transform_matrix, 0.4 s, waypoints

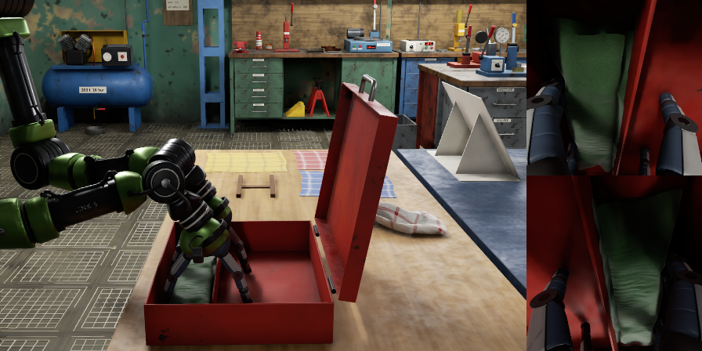R 546 -87 21, 0 0 -100, -100 -3 0, 126, tips 0 -75 145, 12 74 147, -12 74 147. L 540 49 20, 0 0 -100, 100 3 0, 126, tips 0 75 145, 12 -74 147, -12 -74 146. Base. Camera 671 -1135 545, -2 96 -27, 100 2 0
right matrix: 0.033 -0.999 -0.003 0.546 -0.999 -0.033 0.000 -0.087 -0.001 0.003 -1.000 0.021; gripper: 0.126; thumb: 0.000 -0.075 0.145; index: 0.012 0.074 0.147; middle: -0.012 0.074 0.147
left matrix: -0.028 1.000 -0.003 0.540 1.000 0.028 -0.003 0.049 -0.003 -0.003 -1.000 0.020; gripper: 0.126; thumb: 0.000 0.075 0.145; index: 0.012 -0.074 0.147; middle: -0.012 -0.074 0.146
base: 0.000 0.000 0.000

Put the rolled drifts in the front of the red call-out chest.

right matrix: 0.032 -0.999 0.000 0.546 -0.999 -0.032 0.000 -0.086 0.000 0.000 -1.000 0.019; gripper: 0.095; thumb: 0.000 -0.055 0.146; index: 0.012 0.054 0.147; middle: -0.012 0.053 0.147
left matrix: -0.028 1.000 0.000 0.539 1.000 0.028 -0.003 0.049 -0.003 0.000 -1.000 0.019; gripper: 0.095; thumb: 0.000 0.055 0.146; index: 0.012 -0.054 0.147; middle: -0.012 -0.053 0.146
